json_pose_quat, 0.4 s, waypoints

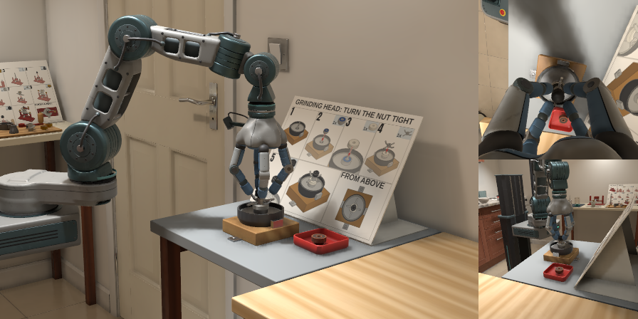R 465 -387 108, 0 0 -100, 88 -48 0, 34, tips 0 -27 157, 27 0 157, 0 26 157, -26 0 157. Base. Camera -410 -1645 523, 53 82 -22, 84 -54 0
{"arm": {"position": [0.465, -0.387, 0.108], "rotation": [0.000, 0.859, 0.512, 0.000], "gripper": 0.034, "thumb": [0.000, -0.027, 0.157], "index": [0.027, 0.000, 0.157], "middle": [0.000, 0.026, 0.157], "ring": [-0.026, 0.000, 0.157]}, "base": [0.000, 0.000, 0.000]}

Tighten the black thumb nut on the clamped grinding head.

{"arm": {"position": [0.464, -0.386, 0.106], "rotation": [0.000, 0.555, 0.832, 0.000], "gripper": 0.035, "middle": [0.000, 0.027, 0.157]}}
